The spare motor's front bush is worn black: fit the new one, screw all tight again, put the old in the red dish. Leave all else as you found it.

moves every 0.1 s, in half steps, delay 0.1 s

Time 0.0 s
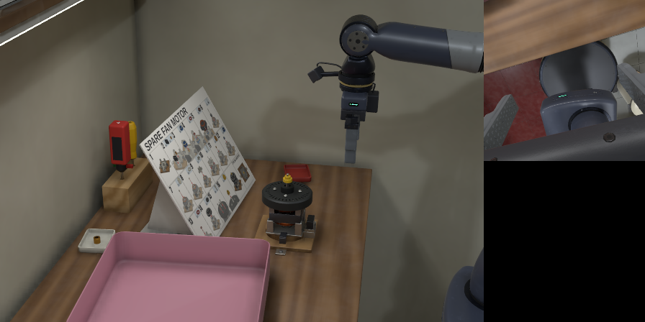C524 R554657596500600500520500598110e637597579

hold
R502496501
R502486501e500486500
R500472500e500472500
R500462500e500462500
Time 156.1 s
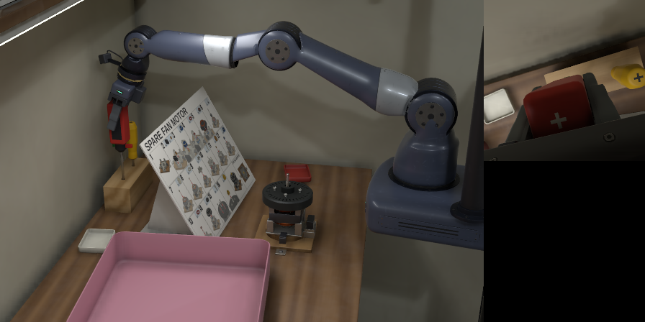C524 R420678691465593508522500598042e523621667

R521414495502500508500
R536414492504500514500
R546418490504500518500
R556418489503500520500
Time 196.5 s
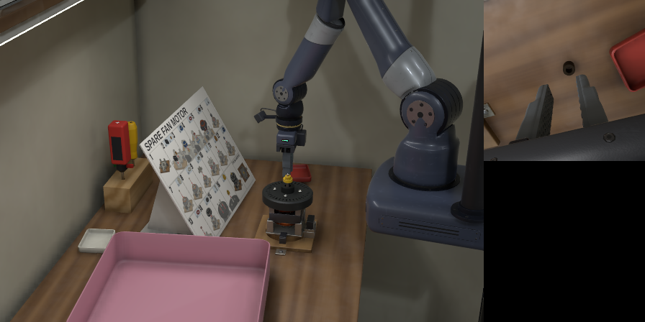C524 R531721705500600499521501598028e558585685

R502498501
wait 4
R501498498
hold
hold
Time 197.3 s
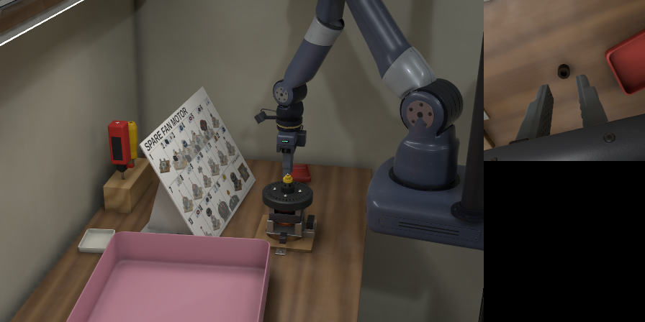C524 R531721705500600500521500598028e558584685

hold
R500526500
R500552500
R500556500
R501542498
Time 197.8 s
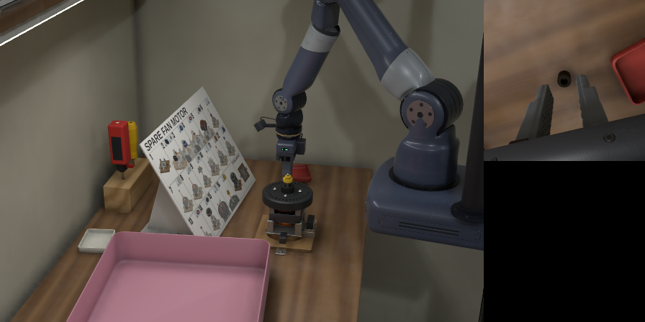C524 R531730705500600500521500598028e553591688

R503524499
hold
hold
R501498498500502500472
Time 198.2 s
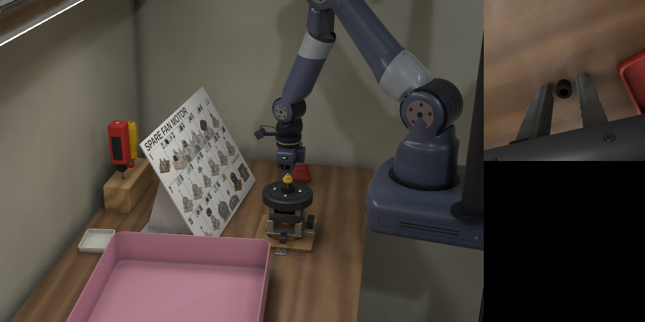C524 R531733705500600500521500598028e551593690

hold
hold
hold
hold
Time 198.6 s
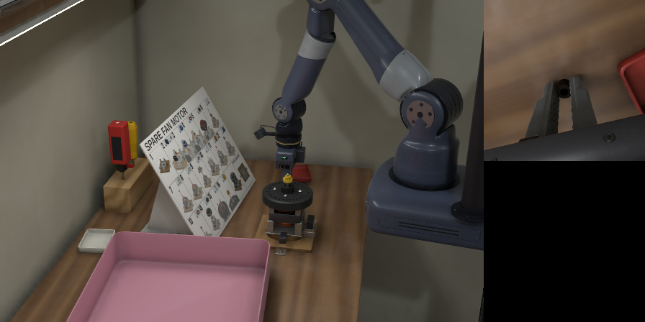C524 R531733705500600500522500597015e551593689

hold
R503474504
R505450507
R509442518
R514452533
R519464553
